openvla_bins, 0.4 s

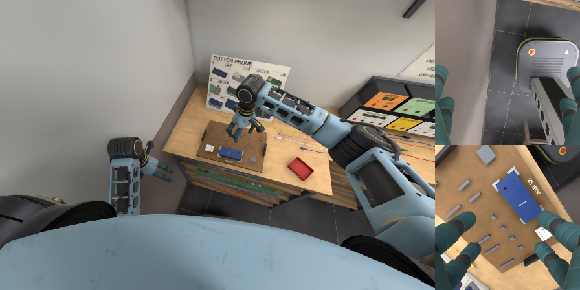R 98 -51 616, 0 50 86, -80 52 -30, 59, tips 19 -38 131, 19 37 131, -19 37 131, -19 -37 131. L -263 121 608, 0 51 86, 99 10 -6, 112, tips 19 66 131, 19 -66 131, -19 -66 131, -19 66 131. Base. Camera 1550, 0 -50 -86

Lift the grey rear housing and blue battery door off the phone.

128 135 127 128 100 81 142 128 128 128 128 128 128 128 128 128 128 128 128 128 128 128 128 128 128 255 128 128 128 128 128 128 128 128 128 128 128 128 128 128 128
